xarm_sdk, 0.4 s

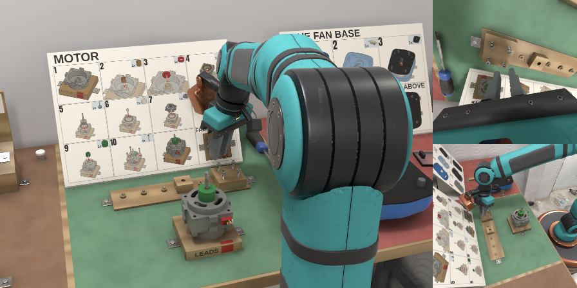R 689 -217 78, 21 8 -97, -33 95 0, 18. Camera -180 280 655, 76 -43 -49, -48 -88 2
arm.set_servo_cartesian([688.5, -217.2, 77.6, 179.9, 13.1, -161.1])
arm.set_gripper_position(137)

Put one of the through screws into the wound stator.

arm.set_servo_cartesian([688.8, -216.0, 65.9, 179.8, 13.2, -161.0])
